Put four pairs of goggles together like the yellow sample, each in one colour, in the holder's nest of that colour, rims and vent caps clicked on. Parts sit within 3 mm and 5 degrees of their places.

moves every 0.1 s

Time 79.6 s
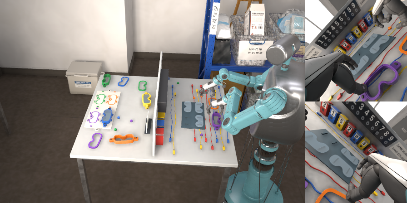C537 R598847737501600500400501508033t516513610i516580610m506543574e693811732 L610846685500600499599500483058t515489624i521416625m504415625e619807610

R465500515t500501497i500499498m500500501 L510533517501494500500t500501500i500501500m500500499e510498519
R476500510500501501500t499501500i500499500m500500499 L505524509t500495500i500503500m500501500e501495511
R488500505t500504500i500497500m500500498 L502513503500499500500t500499500i500501500m500502500e498497505
Rt500500499i500501500m500500501 Lt500497500i500503500m500502500
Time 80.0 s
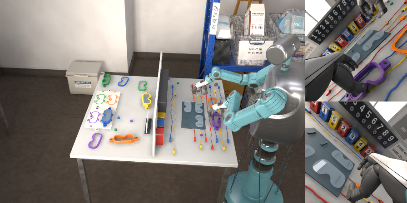C537 R587846742500600499400500509030t515516610i516577609m506544573e682806732 L613857690500600500599500489052t515486624i521419625m504417625e622806616

Ri500501499m500500501 Lt500502500i500499500m500501500
Ri500502499 Li500499500
Li500499500
hold
hold
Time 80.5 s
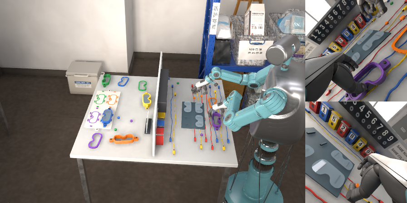C537 R587846742500600500400500509031t516515608i516579608m506543574e682807732 L613857690500600500599500489054t515487624i521419625m504418625e621806616

L499503501
L499506501501500499500e497497500
L499510501e496497501
L499512500t500497500i500503500m500503500e497497501
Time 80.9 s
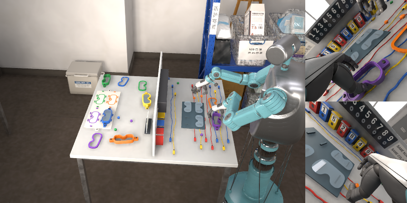C537 R588847742500600500400500509031t516515608i516579608m506543574e682807732 L613860690501600500599499489054t515487624i521419625m504418625e621806616

L500511500t500495500i500505500m500505500
L500508500i500505500m500505500
L500505500t500496500i500505500m500505500
L500502500t500496500i500505500m500505500
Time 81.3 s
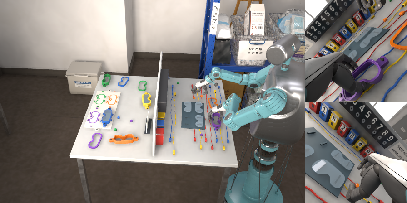C537 R588847742500600500400500509031t516515608i516579608m506543574e682807732 L613863690501600500599499489043t515483625i521425625m504425625e621806616

Lt500501500i500505500m500505500
Lt500498500i500501500m499500500
Lt500493499i500503499m500500499
Lt500488498i500504499m500501499
Li500506499
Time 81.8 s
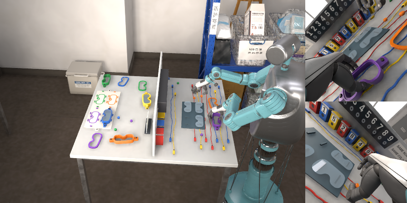C537 R588847742500600500400500509031t516515608i516579608m506543574e682807731 L613863690501600500599499489041t515482624i521426625m504425625e621806616

Lt501489499i500507499m500504500
hold
R499503496
R498508490 Lm500504499
R497515482
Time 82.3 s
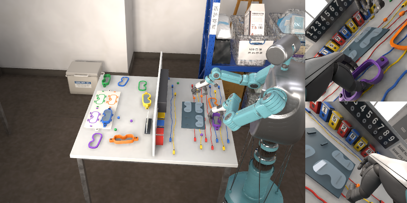C537 R587848740500600500400500509031t516515608i516579608m506543574e682807730 L613863690501600500599499489041t515482625i521426625m504426625e621806616

R496521475
R496525472
R497527474
R498526481
